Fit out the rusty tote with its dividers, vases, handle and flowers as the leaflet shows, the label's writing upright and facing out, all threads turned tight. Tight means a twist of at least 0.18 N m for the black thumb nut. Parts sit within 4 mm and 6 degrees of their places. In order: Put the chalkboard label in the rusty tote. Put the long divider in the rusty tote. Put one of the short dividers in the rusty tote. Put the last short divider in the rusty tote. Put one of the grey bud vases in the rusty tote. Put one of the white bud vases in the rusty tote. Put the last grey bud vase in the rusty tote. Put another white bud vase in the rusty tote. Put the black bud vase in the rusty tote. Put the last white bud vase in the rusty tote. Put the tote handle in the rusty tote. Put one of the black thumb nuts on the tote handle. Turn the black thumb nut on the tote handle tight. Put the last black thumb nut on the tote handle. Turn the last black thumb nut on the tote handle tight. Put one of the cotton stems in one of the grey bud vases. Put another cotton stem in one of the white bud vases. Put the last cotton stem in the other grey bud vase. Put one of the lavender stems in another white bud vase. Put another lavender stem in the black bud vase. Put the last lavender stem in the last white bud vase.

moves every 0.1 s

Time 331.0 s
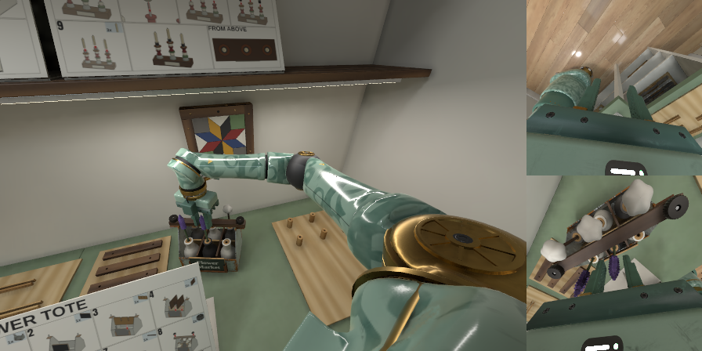C535 R455619346501600500596500471031e527564343 L352620178500600499425501566048e402549129 E455534

hold
R501496500
R501486499499500501500
R501476499
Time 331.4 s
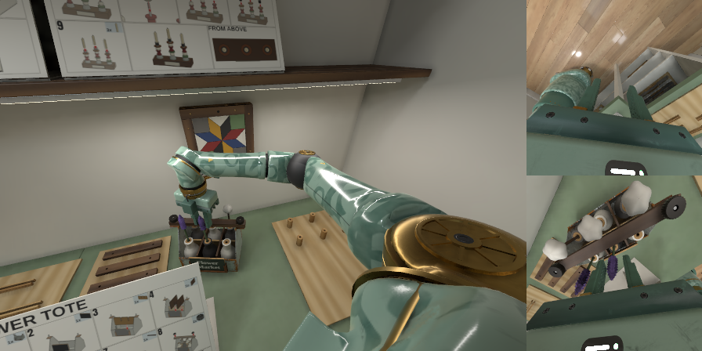C535 R455616346500600500596500471031e528563343 L352620178500600499425501566048e402549129 E455534

R502468501
R507468503500501500500
R524477510500503500500
R541489518500505500500
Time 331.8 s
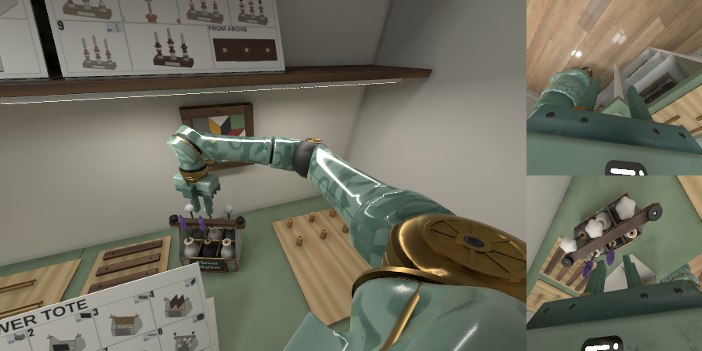C535 R460604348500600500595500469031e533556345 L352620178500600499425501566048e403549129 E455534

R550497522500506500500
R551501522500506499500
R550503521500506499500e544501498
R550504521500506499500e544502495
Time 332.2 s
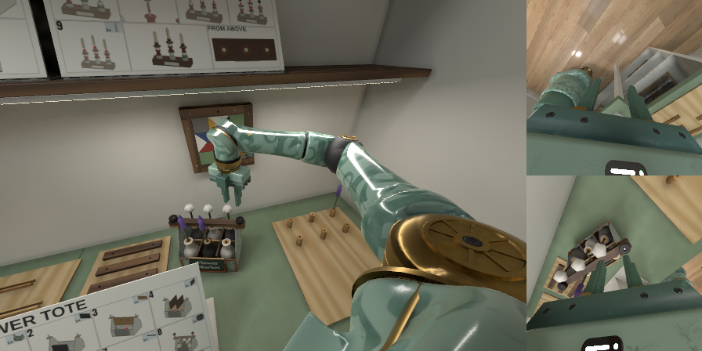C535 R481604358499600500592501461031e552555346 L352620178500600499425501566048e402549129 E455534

R551505522500506500500
R551505522500506500504
R550505522500506500500
R550506521500506499504
